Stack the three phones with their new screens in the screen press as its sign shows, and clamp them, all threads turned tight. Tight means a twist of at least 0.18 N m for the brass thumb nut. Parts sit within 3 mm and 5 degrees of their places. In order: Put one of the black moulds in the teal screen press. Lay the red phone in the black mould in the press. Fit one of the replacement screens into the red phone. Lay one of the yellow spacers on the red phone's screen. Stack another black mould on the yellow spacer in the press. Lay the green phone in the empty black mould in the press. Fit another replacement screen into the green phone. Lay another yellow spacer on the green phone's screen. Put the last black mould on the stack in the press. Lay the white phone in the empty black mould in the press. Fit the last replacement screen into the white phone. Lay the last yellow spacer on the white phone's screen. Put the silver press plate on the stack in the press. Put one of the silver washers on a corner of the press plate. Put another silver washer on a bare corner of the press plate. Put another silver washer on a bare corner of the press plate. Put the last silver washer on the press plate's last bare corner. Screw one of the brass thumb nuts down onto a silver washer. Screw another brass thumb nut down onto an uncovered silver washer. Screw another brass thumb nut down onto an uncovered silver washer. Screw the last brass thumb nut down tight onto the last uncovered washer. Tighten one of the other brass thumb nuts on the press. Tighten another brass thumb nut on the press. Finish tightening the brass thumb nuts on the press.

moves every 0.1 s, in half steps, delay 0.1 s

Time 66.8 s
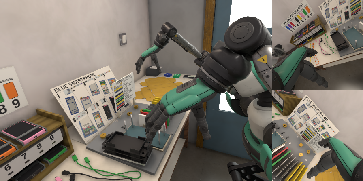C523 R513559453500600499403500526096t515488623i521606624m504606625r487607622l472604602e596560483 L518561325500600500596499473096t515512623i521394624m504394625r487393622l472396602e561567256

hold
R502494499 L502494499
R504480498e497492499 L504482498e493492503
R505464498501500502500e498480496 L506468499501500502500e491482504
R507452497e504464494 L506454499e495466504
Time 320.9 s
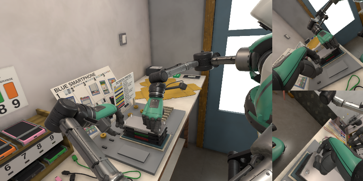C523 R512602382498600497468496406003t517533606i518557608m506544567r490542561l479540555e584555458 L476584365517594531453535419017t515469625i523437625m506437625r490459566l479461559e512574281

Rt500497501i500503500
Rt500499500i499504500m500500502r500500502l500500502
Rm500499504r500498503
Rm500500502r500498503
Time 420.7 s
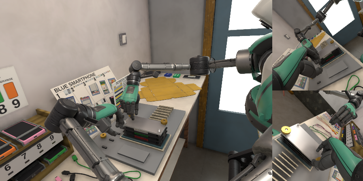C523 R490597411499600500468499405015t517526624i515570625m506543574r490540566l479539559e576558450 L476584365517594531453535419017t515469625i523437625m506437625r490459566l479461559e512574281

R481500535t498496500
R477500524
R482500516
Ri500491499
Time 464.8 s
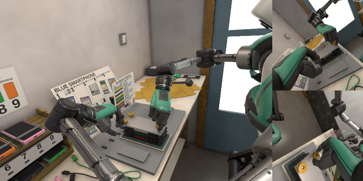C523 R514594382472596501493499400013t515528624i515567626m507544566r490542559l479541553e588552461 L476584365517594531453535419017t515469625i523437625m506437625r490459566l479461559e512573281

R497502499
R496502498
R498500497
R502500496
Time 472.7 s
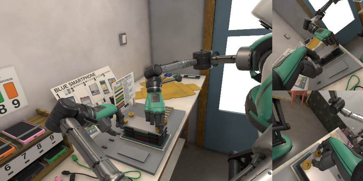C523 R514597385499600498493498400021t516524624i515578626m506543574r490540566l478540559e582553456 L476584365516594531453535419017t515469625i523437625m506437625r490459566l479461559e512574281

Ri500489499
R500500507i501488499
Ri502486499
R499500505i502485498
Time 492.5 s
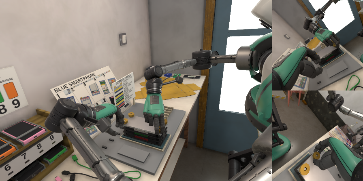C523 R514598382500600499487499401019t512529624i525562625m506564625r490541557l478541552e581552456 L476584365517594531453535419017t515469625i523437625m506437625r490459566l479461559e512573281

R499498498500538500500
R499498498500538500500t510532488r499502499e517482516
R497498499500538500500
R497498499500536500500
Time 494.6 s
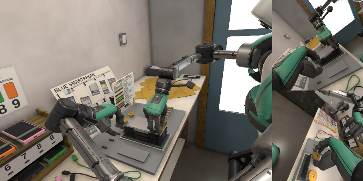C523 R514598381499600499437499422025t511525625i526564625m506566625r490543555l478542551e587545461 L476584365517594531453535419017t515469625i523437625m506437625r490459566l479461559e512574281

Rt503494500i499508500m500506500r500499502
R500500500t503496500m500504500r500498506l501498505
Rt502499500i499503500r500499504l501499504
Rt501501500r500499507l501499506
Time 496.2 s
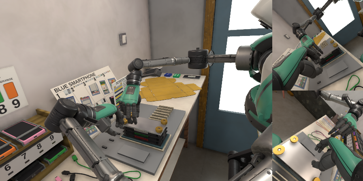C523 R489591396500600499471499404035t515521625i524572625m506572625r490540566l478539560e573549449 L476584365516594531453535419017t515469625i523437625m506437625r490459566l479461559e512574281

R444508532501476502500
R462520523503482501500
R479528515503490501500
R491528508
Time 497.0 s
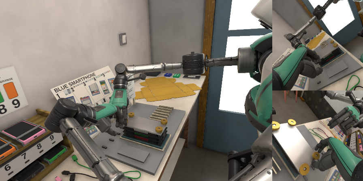C523 R479597402499600499488499401035t515521625i524572625m506572625r490540566l478539560e561549428 L476584365517594531453535419017t515469625i523437625m506437625r490459566l479461559e512574281

Rt500501500
R500500500t500506500i500495500m500495500
hold
Rt500505500i500495500
R500500500t500502500i500495500m500495500
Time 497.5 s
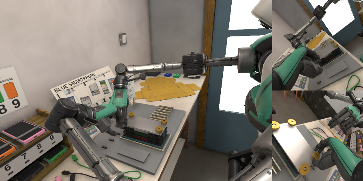C523 R478597402499600499487499401027t515526625i524568625m506567625r490540566l478539560e561550429 L476584365517594531453535419017t515469625i523437625m506437625r490459566l479461559e512574281

Rt500500499i500495500
Rt500501500i500499500m501500500
R500500500500504500500t501513497i499496499m500496498r500500499l501500499
R501500502500510500500t502525492i498491497m500491496r500500497l501500497
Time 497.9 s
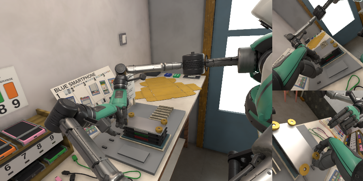C523 R478597401499600499487499401025t515525625i524565626m506566625r490540566l478539560e561550429 L476584365517594531453535419017t515469625i523437625m506437625r490459566l479461559e512574281

R501500502500520500500t503533487i498486495m499487494e518500538
R500498500500530500500t503530488r500500497
R499498498500538500500t503530489i498485495m499485494r500500497l501500498
R499498498498538501500l501501498
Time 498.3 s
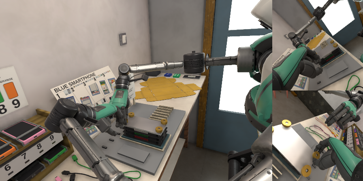C523 R478597402499600500471499404020t515530624i524565625m506565625r490540562l479539557e564550435 L476584365517594531453535419017t515469625i523437625m506437625r490459566l479461559e512574281

R501498497498538501500r500500497l500500498
R499498498500538500500t504530488m500487494l500500498
R499498498500538500500r500501497l500500498e522486531
R499498498500538500500
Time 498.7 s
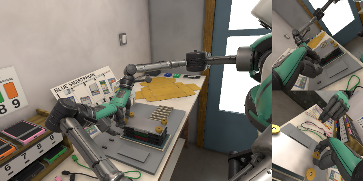C523 R479597402499600500446499416020t514529624i524564625m506564625r490540559l479540554e569550444 L476584365517594531453535419017t515469625i523437625m506437625r490459566l479461559e512574281

R499498498500538500500r500501498l500501498
R499498498500538500500
R499498498500536500500
R497498499500538500500t505530488r500501499l500501499
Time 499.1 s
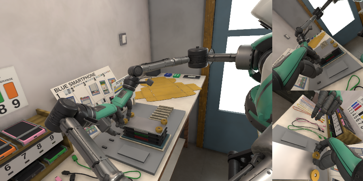C523 R479597402499600499426499433020t514529624i524564625m506564625r490541557l478541552e573547449 L476584365517594531453535419017t515469625i523437625m506437625r490459566l479461559e512574281

R497498499501538502500e508472509
R497498499501536502500
R497498499500522500500t506531488m499487495r499501499
R497498499500510500500
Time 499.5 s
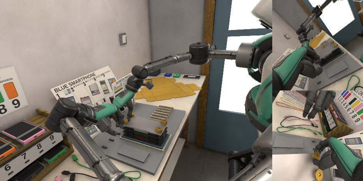C523 R479598402499600500412499453020t514529624i524563625m506564624r490542556l478542551e575542451 L476584365516594531453535419017t515469625i523437625m506437625r490459566l479461559e512573281

hold
hold
R497498499500512500500
R497498499500524500500
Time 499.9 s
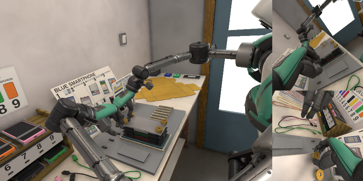C523 R479598402499600500410499456020t514529624i524564625m505564625r490543556l478542551e575542451 L476584365517594531453535419017t515469625i523437625m506437625r490459566l479461559e512574281

R498498501502528499500
R498498501502530499500
R498498501502530499500e496478493
R498498501500530500500
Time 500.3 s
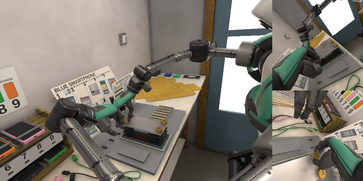C523 R479598402500600500403500475020t514529624i524564625m505564625r490543556l478542551e575539451 L476584365517594531453535419017t515469625i523437625m506437625r490459566l479461559e512574281

R497498502500530500500
R497498502501528502500
R497498502503518501500t508530488i497486495
R497498502502508499500
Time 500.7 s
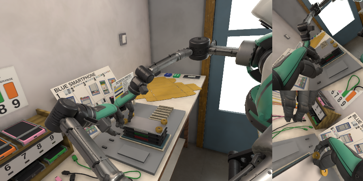C523 R479598401499600500400499493020t513529624i524563625m505564625r490543556l478542551e574536449 L476584365516594531453535419017t515469625i523437625m506437625r490459566l479461559e512574281

hold
hold
R498498501500512500500
R498498501500524500500
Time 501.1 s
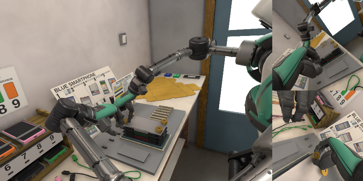C523 R479598402500600500400500496020t514529624i523564625m505564625r490543556l478542551e573536449 L476584365517594531453535419017t515469625i523437625m506437625r490459566l479461559e512574281

R498498501502530499500
R497498502502530499500e487488482
R497498502503530501500
R499498503501530502500
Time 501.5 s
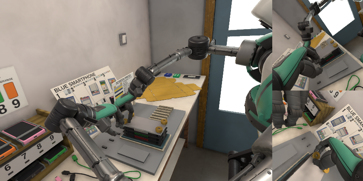C523 R479598401501600500401501515020t514529624i523563625m505564625r490543556l478542551e572535447 L476584365517594531453535419017t515469625i523437625m506437625r490459566l479461559e512574281

R498498504500530500500
R498498504500530500500
R498498504502520499500
hold
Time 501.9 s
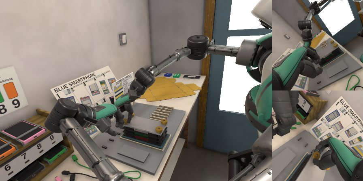C523 R479598401500600500406500534020t513529624i523563625m505564625r490543556l478542551e570534444 L476584365517594531453535419017t515469625i523437625m506437625r490459566l479461559e512574281

hold
R499498503500512500500
R499498503500522500500
R498498504500520500500
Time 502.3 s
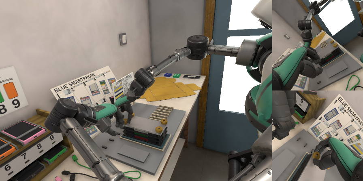C523 R479598401501600500408501540020t513529624i523563625m505564625r490543556l478542551e569534443 L476584365517594531453535419017t515469625i523437625m506437625r490459566l479461559e512574281

Rt509531487
hold
hold
R500500500500500500500
hold
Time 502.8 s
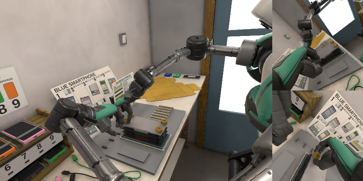C523 R478598401500600500411501545019t512529624i523563625m505564625r490543556l478542551e568534441 L476584365517594531453535419017t515469625i523437625m506437625r490459566l479461559e512574281

Rt511531488
hold
R500500500500500500500
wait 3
Rt507522493i498490497m500490496
Rt502507498i500497499m500497499
Rt500499500i500501500m500501500
Rt500499500i500502500m500501500
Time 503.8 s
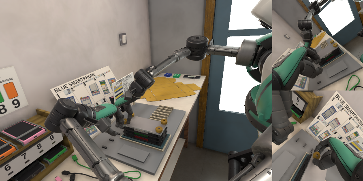C523 R478598401500600500410500544020t514528624i523563625m505565625r490543556l478542551e568534441 L476584365517594531453535419017t515469625i523437625m506437625r490459566l479461559e512574281

Rt501499500i500502500m500502500
Rt501498500i500502500m500502500
Rt501494500i500506500m500506500r500499502l500499501
Rt501494500i500506500r500499504l500499504
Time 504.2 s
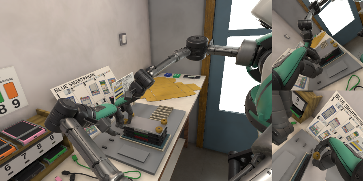C523 R478598401500600500411500545026t514525624i524566625m505568625r490543556l478542551e568534441 L476584365517594531453535419017t515469625i523437625m506437625r490459566l479461559e512574281

Rt501496500m501503500l501497504
Rt501499500r500499506l501499505
Rt500501500m501500500
Rt500501500r500499505l500500503
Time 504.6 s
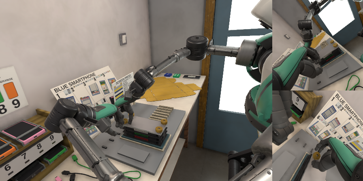C523 R478598401500600500411500545036t515521624i524572625m506572625r490541562l478539556e568534441 L476584365517594531453535419017t515469625i523437625m506437625r490459566l479461559e512574281

hold
R499498503502498499500l500500502
R500498504502494499500r500500501
R499498503500488500500l501500501
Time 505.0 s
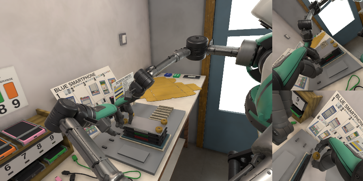C523 R478598402501600500410500544035t515522624i524572625m506572625r490540565l478539559e568534441 L476584365517594531453535419017t515469625i523437625m506437625r490459566l479461559e512574281

R501498502500484500500
R500498500500476500500
R500500500500466500500
R500500500500460500500
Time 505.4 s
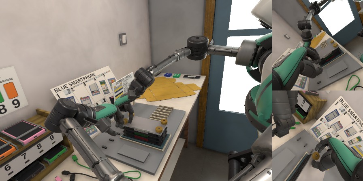C523 R478598402501600501405501531035t515522624i524572625m506572625r490540566l479539559e569534443 L476584365517594531453535419017t515469625i523437625m506437625r490459566l479461559e512574281

R502498499500460500500
R502498499498460501500e517500520
R501500502498460501500
R501498502500460500500
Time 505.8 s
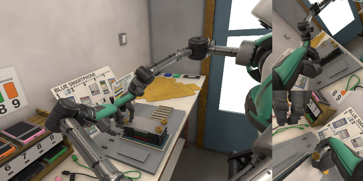C523 R478598402500600500400500502035t515522624i524572625m506572625r490540566l479539559e572535448 L476584365517594531453535419017t515469625i523437625m506437625r490459566l479461559e512574281

R500498500500460500500
R500500500498458501500
R500500500498458501500
R501498502500460500500
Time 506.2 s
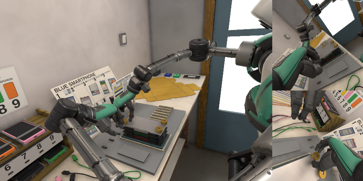C523 R478597402500600500404500474035t515522624i524572625m506572625r490540566l479539559e574538450 L476584365517594531453535419017t515469625i523437625m506437625r490459566l479461559e512574281

R502498499500460500500
R502500499500458500500
R500500500500458500500
R500500500500458500500
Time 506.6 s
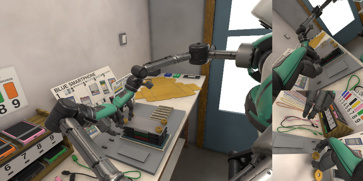C523 R478597402499600500415500447035t515522624i524572625m506572625r490540566l479539559e575543451 L476584365517594531453535419017t515469625i523437625m506437625r490459566l479461559e512574281

R500500500500460500500
R500500500500460500500
R502500499500458500500
R500498500501458502500
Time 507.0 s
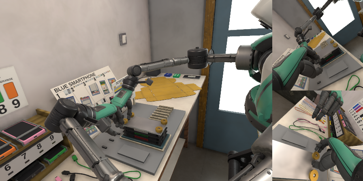C523 R478597402499600500434499425035t515522624i524572625m506572625r490540566l479539559e572548448 L476584365517594531453535419017t515469625i523437625m506437625r490459566l479461559e512574281

R500498500501460502500
R500498500500460500500e477500467
R502500499500460500500
R500498500500460500500
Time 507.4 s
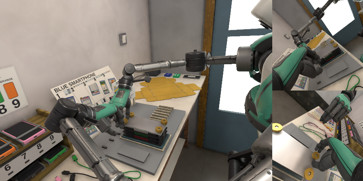C523 R478597402499600499458499409035t515522624i524572625m506572625r490540566l479539559e568550442 L476584365517594531453535419017t515469625i523437625m506437625r490459566l479461559e512574281

R500500500500462500500
R500500500500470500500
R500500500500480500500
R500498500500488500500
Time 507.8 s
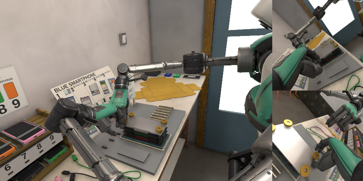C523 R478597401498600499481498402035t515522624i524572625m506572625r490540566l479539559e563550433 L476584365517594531453535419017t515469625i523437625m506437625r490459566l479461559e512574281

R502498499500492500500
R503498501502494499500
R500500500502496499500
R500500500
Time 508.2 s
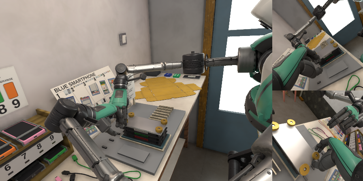C523 R478597402499600499487499401035t515522624i524572625m506572625r490540566l479539559e561549430 L476584365517594531453535419017t515469625i523437625m506437625r490459566l479461559e512574281

R500500500500498500500
hold
hold
Rt500503500i500498500m500497500
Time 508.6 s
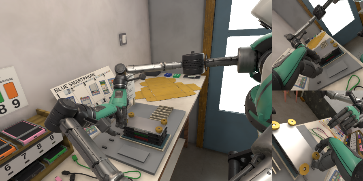C523 R478597402499600499488499401035t515522624i524572625m506572625r490540566l479539559e561549428 L476584365517594531453535419017t515469625i523437625m506437625r490459566l479461559e512574281

Rt500505500i500496500m500495500
Rt500505500
Rt500505500i500496500m500495500
Rt500499500i500496500m500495500
R502500499t500499500i500496500m500495500
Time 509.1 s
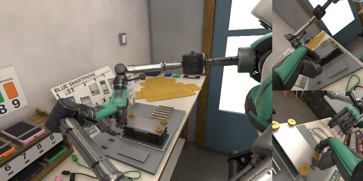C523 R478597402499600499488499401026t515526625i524568625m506567625r490540566l479539559e561549428 L476584365517594531453535419017t515469625i523437625m506437625r490459566l479461559e512574281

R502500499500504500500i500496500m500500499
R501500502500510500500t501509499i500499500m500498499
R501500502500520500500t502521494i499495498m500493497r500500497l500500498
R501500502500530500500t503529490i498490496m499487495
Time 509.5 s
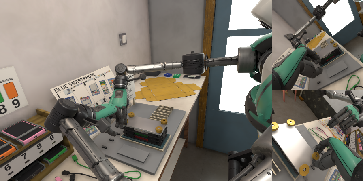C523 R478597401499600499485499401025t515525625i524565625m506565625r490540566l479539559e561549430 L476584365517594531453535419017t515469625i523437625m506437625r490459566l479461559e512574281

R500500500500536500500t503522493i498491497m499489496r500500497l501500497
R501500497498536501500i498490497m499488495r500500497e526496547
R499498498498536501500t504522493i498489497m500487495l501501498
R499498498500534500500t506526491i498489497m500487495r500500497l501500498
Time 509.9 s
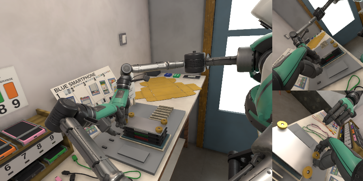C523 R478597402499600499463499407020t513529624i524564625m506564625r490540562l479539556e567550440 L476584365517594531453535419017t515469625i523437625m506437625r490459566l479461559e512574281

R499498498500522500500t508529489i498488496m500485494l500500498
Rt509530488i498488495m499484493r500501497l500500498
Ri498488496l500500498
Rt511530488r500501497l500501498
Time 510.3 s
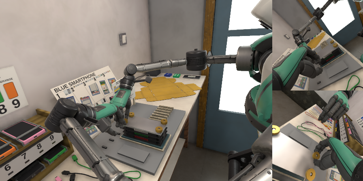C523 R479597402499600499449499414020t510529624i524563624m507564625r490540560l479540554e569549444 L476584365517594531453535419017t515469625i523437625m506437625r490459566l479461559e512574281

R498498501500502500500
R497498499500512500500
R499500498500522500500i497487496r500501499l500501499
R499498498501526502500
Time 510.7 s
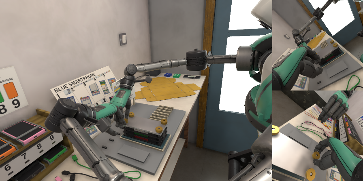C523 R479597402499600499446499416019t511529624i525563625m506564625r490541557l478541552e570549445 L476584365517594531453535419017t515469625i523437625m506437625r490459566l479461559e512574281

R499498498500528500500t512530488r500501499l500501499
R497500499500530500500
R497500499500530500500
R498498501502528499500
